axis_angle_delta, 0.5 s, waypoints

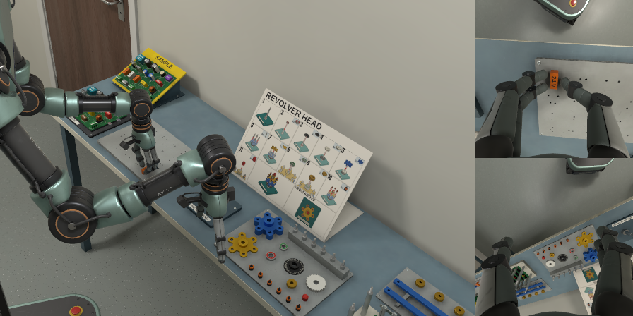R 509 -359 243, 0 0 -100, 0 100 0, 126, tips 0 -75 146, 12 74 147, -12 74 147. L 440 167 26, 2 -5 -100, -42 90 -6, 19, tips 0 19 145, 12 -18 147, -12 -17 147. Base. Camera 229 -1244 1245, 27 72 -64, 95 -30 6

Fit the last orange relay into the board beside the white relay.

right position: 0.0 0.0 0.0; rotation: -0.53 -0.84 -0.06 0.1
left position: 0.1 0.1 -0.5; rotation: 0.28 -0.92 0.29 0.1; gripper: 0.0; thumb: 0.0 -0.8 0.0; index: 0.0 0.8 0.0; middle: 0.0 0.9 0.0
base: 0.0 0.0 0.0
